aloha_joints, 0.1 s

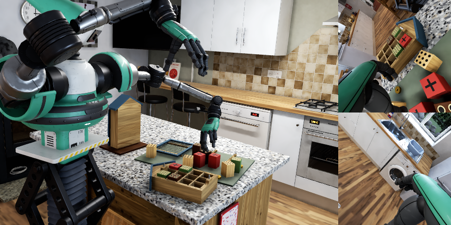R joints 121 22 -78 94 -96 100 -109, 431 7 526, 0 0 -100, 100 0 0, 96, tips 15 -12 123, 21 106 124, 4 106 125, -13 107 122, -28 104 102. L joints 25 88 -45 73 135 -78 -130, 352 520 124, 24 -4 -97, 12 99 -1, 64, tips 15 -7 125, 24 -86 126, 7 -86 125, -10 -41 65, -21 -39 59. Torso joints 406. Base. Camera 797 -815 608, -43 87 -23, 89 45 5
[0.435, 1.528, -0.789, 1.267, 2.349, -1.360, -2.272, 0.66, 0.015, -0.007, 0.125, 0.024, -0.086, 0.126, 0.007, -0.086, 0.125, -0.010, -0.041, 0.065, -0.021, -0.039, 0.059, 2.105, 0.385, -1.356, 1.646, -1.669, 1.748, -1.902, 1.00, 0.015, -0.012, 0.123, 0.021, 0.106, 0.124, 0.004, 0.106, 0.125, -0.013, 0.107, 0.122, -0.028, 0.104, 0.102, 0.406, 0.000, 0.000, 0.000]

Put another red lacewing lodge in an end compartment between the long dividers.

[0.498, 1.413, -0.751, 1.038, 2.255, -1.480, -2.360, 0.66, 0.015, -0.007, 0.125, 0.024, -0.085, 0.126, 0.007, -0.086, 0.125, -0.010, -0.040, 0.066, -0.021, -0.039, 0.059, 2.105, 0.385, -1.356, 1.645, -1.669, 1.748, -1.902, 1.00, 0.015, -0.012, 0.123, 0.021, 0.106, 0.124, 0.004, 0.106, 0.125, -0.013, 0.107, 0.122, -0.028, 0.104, 0.102, 0.406, 0.000, 0.000, 0.000]
